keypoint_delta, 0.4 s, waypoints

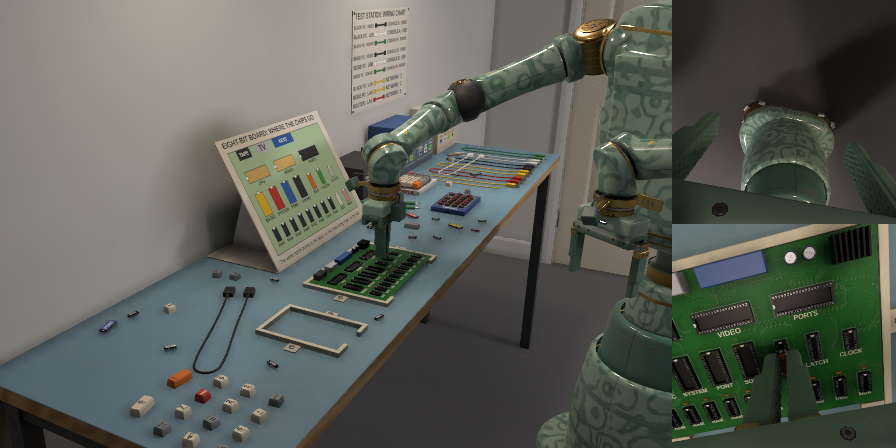R 100 535 1300, 0 100 1, 47 -1 88, 7. L 466 479 1048, -1 100 0, -50 0 86, 110. Base. Camera 574, 0 34 94, 100 0 0

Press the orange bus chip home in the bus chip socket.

R500512499503500506497500494 L500500500 B500500500
